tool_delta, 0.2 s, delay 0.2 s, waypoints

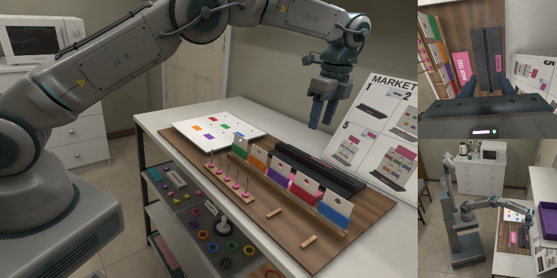R 308 247 593, 0 100 1, 84 0 55, 50. Base. Camera 409, 2 47 88, 100 -5 0

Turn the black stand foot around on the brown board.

R489506525500500498500 B500500500
